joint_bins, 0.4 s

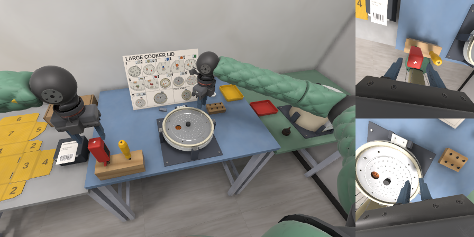R joints 60 50 -65 117 74 -98 22, 679 -221 159, -1 1 -100, 63 -78 -1, 23. L joints 94 61 -97 142 -92 86 -96, 492 214 251, 0 0 -100, 6 -100 0, 62. Torso joints 781. Base. Head -10 48. Camera 140 -13 688, 66 -11 -74, -17 -99 0

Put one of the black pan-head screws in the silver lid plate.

124 136 124 93 122 148 89 53 128 128 128 128 128 128 128 144 128 128 128 128 128 128
